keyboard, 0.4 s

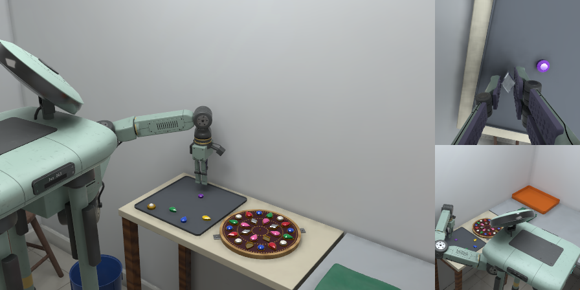R -41 859 1627, 0 100 0, -36 0 -93, 18. Base. Camera 913, 1 41 91, 100 -2 0

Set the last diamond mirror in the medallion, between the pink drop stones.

> d48 r10 s75 e11 x3
